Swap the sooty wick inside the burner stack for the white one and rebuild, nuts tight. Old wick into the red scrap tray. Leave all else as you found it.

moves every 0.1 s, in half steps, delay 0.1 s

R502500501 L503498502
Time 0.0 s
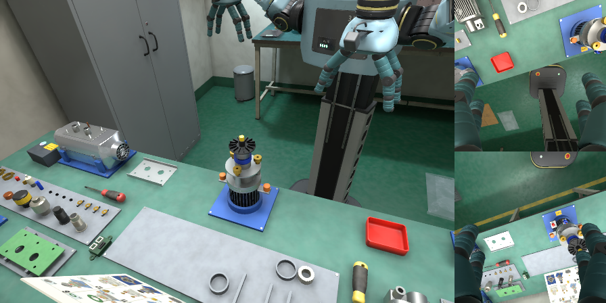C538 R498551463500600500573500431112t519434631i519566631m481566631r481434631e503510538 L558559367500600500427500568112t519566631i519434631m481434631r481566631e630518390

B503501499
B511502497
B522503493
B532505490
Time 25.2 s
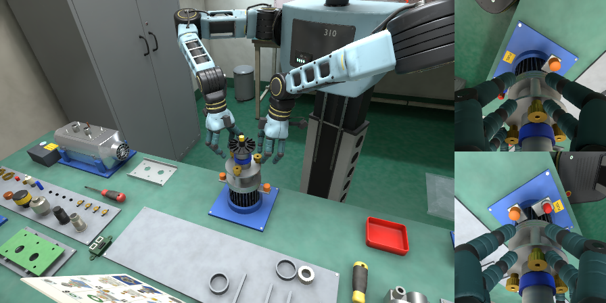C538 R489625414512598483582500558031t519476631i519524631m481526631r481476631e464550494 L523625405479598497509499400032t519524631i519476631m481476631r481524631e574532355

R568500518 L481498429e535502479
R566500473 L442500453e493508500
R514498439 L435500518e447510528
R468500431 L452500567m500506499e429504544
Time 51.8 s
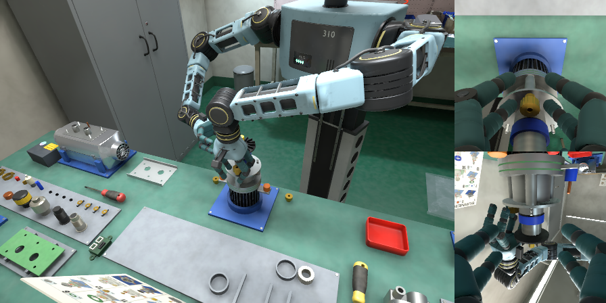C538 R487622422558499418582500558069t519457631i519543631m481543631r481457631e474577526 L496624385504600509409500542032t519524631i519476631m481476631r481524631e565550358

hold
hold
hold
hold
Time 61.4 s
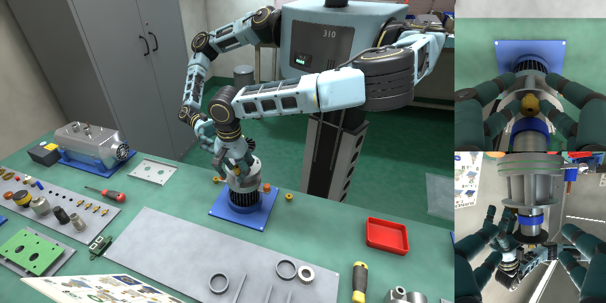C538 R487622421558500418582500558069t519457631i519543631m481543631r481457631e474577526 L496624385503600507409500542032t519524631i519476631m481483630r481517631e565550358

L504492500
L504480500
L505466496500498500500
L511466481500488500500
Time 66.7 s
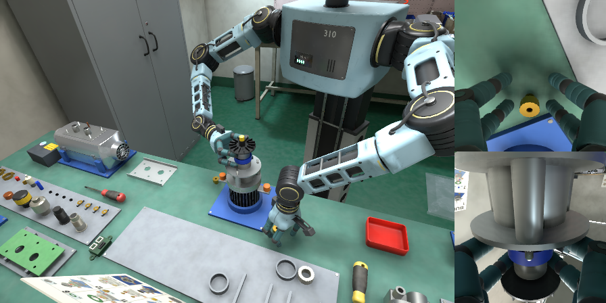C538 R502622401558500418582500558041t519471630i519529631m481525630r481475630e473585513 L528668364496600507418500442040t519528631i519472631m481472631r481527631e588565345

R502444501 Lr500506500
R503438502
R503434502
R503434502 L502498501
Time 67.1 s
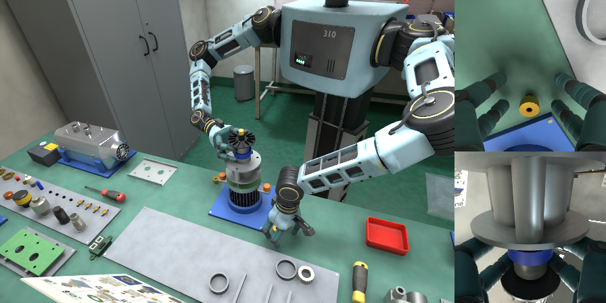C538 R502616401558501418582500558041t519471630i519529631m481525630r481475630e472582515 L528668364496600507418500442053t519534631i519466631m481466631r481534631e588565345

R501436503e490468506
R497438505 L502494501
R472452521 L502472501
R443468539 L501444503499502502500
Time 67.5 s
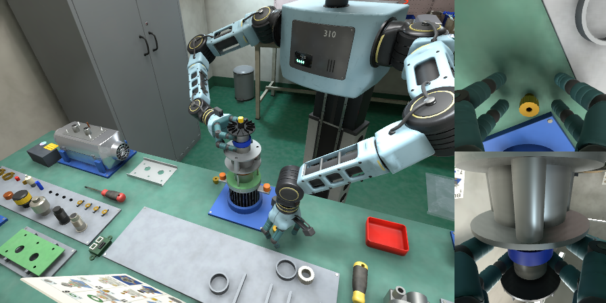C538 R502606401558500418582500558041t519472630i519529631m481525630r481475630e470577517 L528668364496600507418501442053t519535631i519465631m481466631r481535631e588565345

R413482556 L499414506497508501500e515448490
R394490568 L495394513498516499500
R384494574e505476528 L492378518497528498500
R385496572e504478521 L488370525495538497500
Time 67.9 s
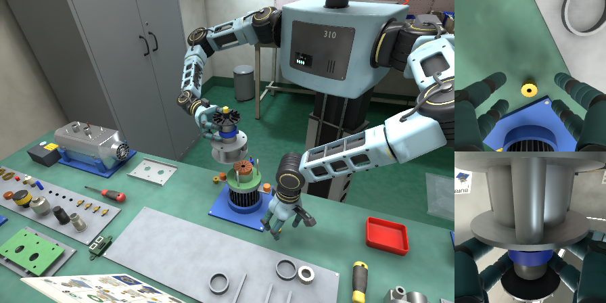C538 R490602409558501418582500558041t519472630i519529631m481525630r481475630e471572523 L527656364495600506416499445053t519535631i519465631m481465631r481535631e590558343

R403496562e501484510 L486364529493544496500
R424498549t500525492m500466484r500533485 L484366532493548496500
R455496530 L477372540493546496500
L471386550495544497500
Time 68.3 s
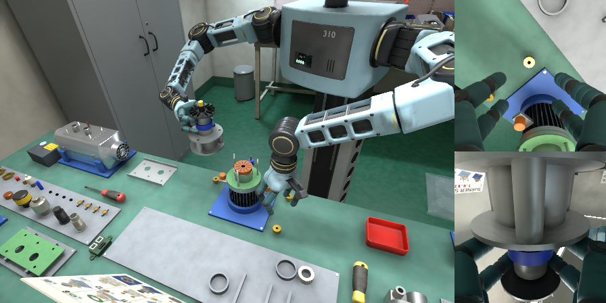C538 R473602420558500418582500558041t519471630i519529631m481525630r481475630e472569527 L524635368497600503406498465053t519535631i519465631m481465631r481535631e591547344

L460412567495536497500
L451438578497528498500
R502498501 L444470586499518497500
L443492587
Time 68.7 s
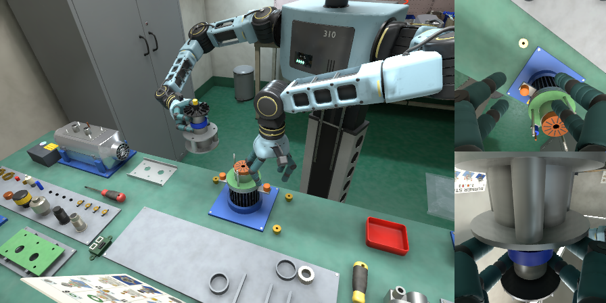C538 R470602421558500418582500558041t519471630i519529631m481525630r481475630e472569527 L518619378499600500401499486053t519535631i519465631m481465631r481535631e585540347

L441508586500504500500
L445514584
L450516575
L462514563
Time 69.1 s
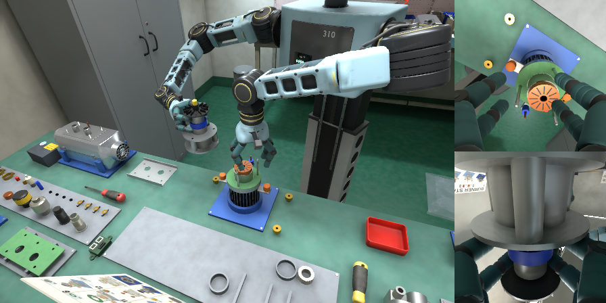C538 R470602421558500418582500558041t519471630i519529631m481525630r481475630e472569527 L508619392501600499400500490053t519535631i519465631m481465631r481535631e571540355

L476508542
L490504522
hold
hold
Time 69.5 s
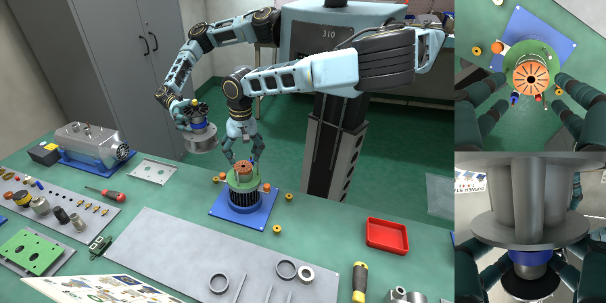C538 R470602421558500418582500558041t519471630i519529631m481525630r481475630e472569527 L503621400500600499400500491053t519535631i519465631m481465631r481535631e564542360

hold
hold
hold
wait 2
L505498499
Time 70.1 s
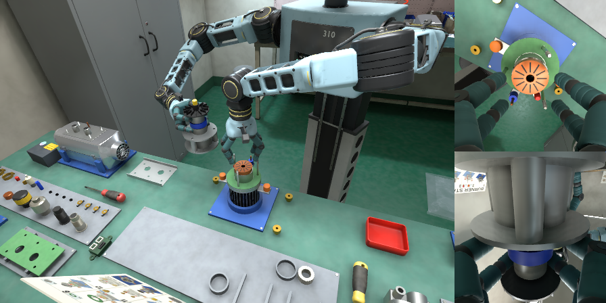C538 R470602421558500418582500558041t519471630i519529631m481525630r481475630e472569527 L502621400500600500400500490053t519535631i519465631m481465631r481535631e564542360

hold
hold
hold
L504522500
L503546499e490518506
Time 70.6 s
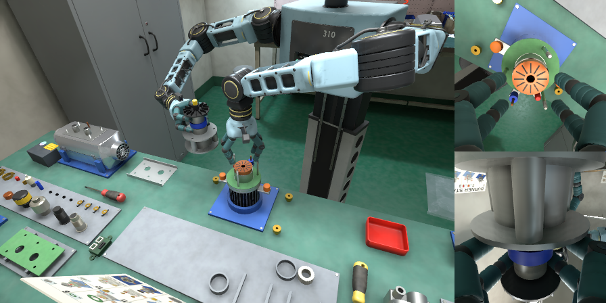C538 R470602421558500418582500558041t519471630i519529631m481525630r481475630e472569527 L503621400500600500400500490053t519535631i519465631m481465631r481535631e564542360

L503556499
L504550498
L504532500
L504516500
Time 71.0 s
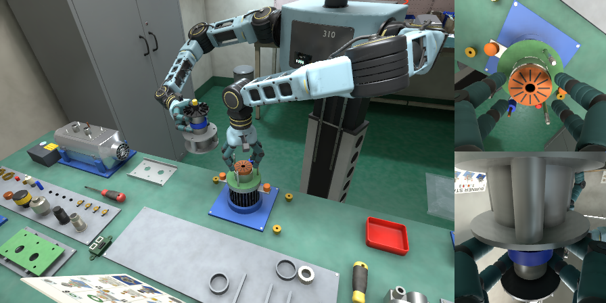C538 R470602421558500418582500558041t519471630i519529631m481525630r481475630e472569527 L502629400500600500400500490053t519535631i519465631m481465631r481535631e562545361

L504506500
hold
hold
hold
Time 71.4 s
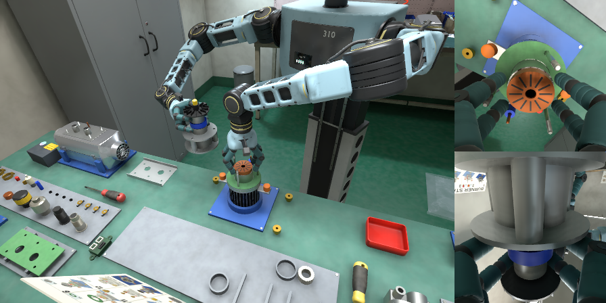C538 R470602421558500418582500558041t519471630i519529631m481525630r481475630e472569527 L503631400500600500400500490053t519535631i519465631m481465631r481535631e562547361

Lt500495500i500505500m500505500r500495500
hold
Lt500495500i500505500r500495500
Lt500495500i500505500m500505500r500495500
Li500505500r500495500
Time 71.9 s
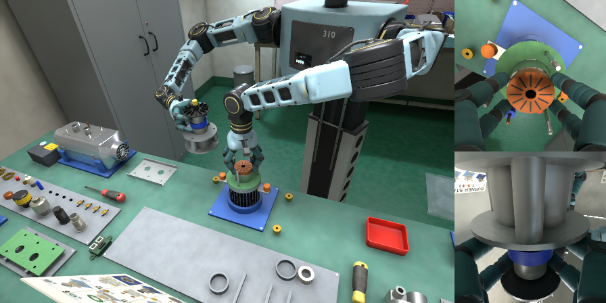C538 R470602421558500418582500558041t519471630i519529631m481525630r481475630e472569527 L503631400500600500400500490045t519530631i519469631m481469631r481531631e562547361

Lt500486496i500523493m500522494r500477493
Lt500471488i500544478m500543479r500457478
Lt500464482i500552466m500551467r500449467
Lt499469486i500547472m500546473r500455473
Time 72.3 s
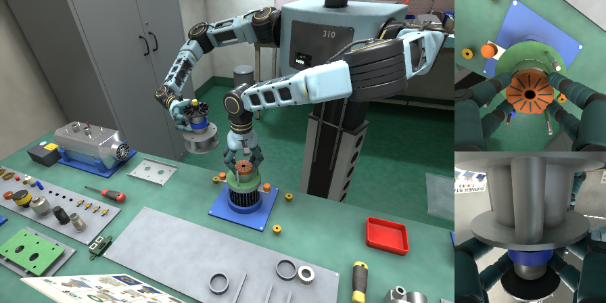C538 R470602421558500418582500558041t519471630i519529631m481525630r481475630e472569527 L503631400500600500400500490037t519526630i519473631m481473630r481526630e562547361

Lt499474489i500543477m500542478r500460478
Lt498477491i500539480m500538481r500464482
Lt498479493i500536483m500535484r500466485
Lt498480494i500535485m500533486r500468486
